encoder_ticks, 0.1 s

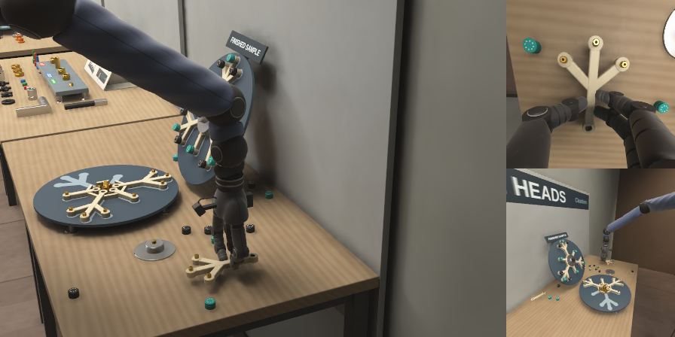R joints 44 89 -80 78 -53 7 22, 450 -923 40, 2 2 -100, 51 86 3, 10, tips 0 -16 174, 15 16 176, -15 16 176. Torso joints 896. Base. Camera -595 -1781 822, 73 56 -39, 60 -80 -2
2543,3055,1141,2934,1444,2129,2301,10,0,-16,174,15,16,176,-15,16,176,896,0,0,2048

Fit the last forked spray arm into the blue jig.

2553,3077,1163,3017,1417,2092,2397,0,0,4,164,15,-2,168,-15,-2,169,896,0,0,2048
